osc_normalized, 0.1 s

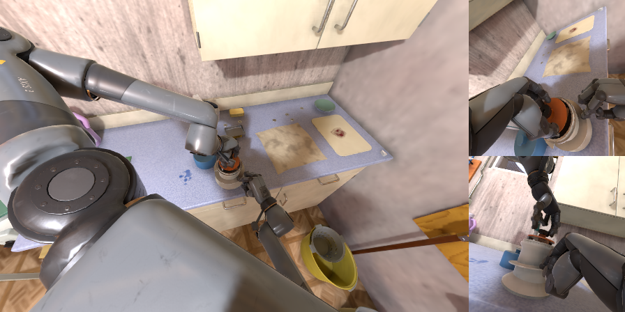R 392 166 60, 22 81 -54, 52 37 77, 0, tips 24 44 81, 24 50 125, 6 44 75, -13 40 67. L 402 226 156, -1 0 -100, -100 1 1, 45, tips 17 -16 124, 26 -77 125, 6 -78 125, -13 -40 66. Base. Head 30 54. Camera 112 37 652, 51 29 -81, 50 -87 0

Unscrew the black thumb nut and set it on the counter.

[0.000, 0.000, 0.000, 0.000, 0.000, 0.000, 1.00, 0.000, 0.000, 0.000, 0.006, -0.001, -0.002, 0.000, 0.000, 0.000, 0.000, 0.000, 0.000, 0.000, 0.000, 0.000, 0.003, -0.005, -0.081, 0.07, 0.000, 0.000, 0.000, 0.000, 0.000, 0.000, 0.000, 0.000, 0.000, 0.000, 0.000, 0.000, 0.000, 0.000, 0.000, 0.000, 0.000]
